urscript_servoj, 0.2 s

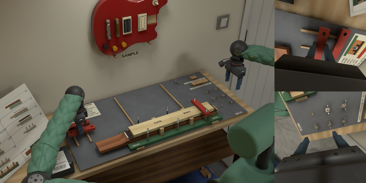R joints 120 67 -105 112 -75 97 -45, 675 -403 133, 0 0 -100, 100 0 0, 80. L joints 105 62 -98 100 97 -94 126, 773 436 53, 0 0 -100, 100 -2 0, 27. Torso joints 485. Base. Camera -478 721 1150, 74 -35 -57, -44 -90 -1
servoj([2.0995, 1.1633, -1.8348, 1.9521, -1.3023, 1.6969, -0.7893]) # right
rq_move(70) # right
servoj([1.8365, 1.0900, -1.7081, 1.7375, 1.7009, -1.6427, 2.1954]) # left
rq_move(193) # left
set_torso([0.485])
set_base([0.000, 0.000, 0.0000])

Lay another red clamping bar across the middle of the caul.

servoj([1.8315, 1.0750, -1.6939, 1.7756, 1.7068, -1.6456, 2.1513]) # left
rq_move(255) # left
